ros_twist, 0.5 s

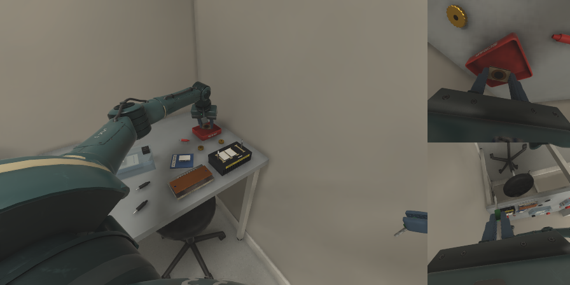R 409 -146 190, 21 67 -71, -95 32 2, 10. L 638 482 46, 31 15 -94, -46 89 -1, 43. Base. Head 36 37. Camera 100 51 457, 65 47 -60, 58 -81 0

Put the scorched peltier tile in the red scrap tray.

right_twist: {linear: {x: 0.000, y: 0.000, z: 0.000}, angular: {x: 0.00, y: 0.00, z: 0.00}}
right_gripper: {position: 0.000}
left_twist: {linear: {x: 0.000, y: 0.001, z: -0.026}, angular: {x: 0.00, y: 0.00, z: 0.00}}
left_gripper: {position: 0.032}
cmd_vel: {linear: {x: 0.000, y: 0.000}, angular: {z: 0.000}}
head: {pan: 0.00, tilt: 0.00}
